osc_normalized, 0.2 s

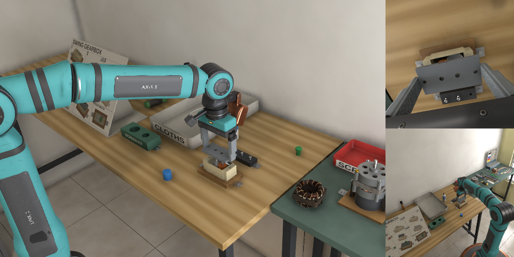R 550 -172 94, 0 0 -100, 1 100 0, 97. Camera -139 -850 762, 57 64 -52, 71 -70 -9

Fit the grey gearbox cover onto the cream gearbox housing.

[-0.005, 0.003, -0.071, 0.000, 0.000, 0.000, -0.58]
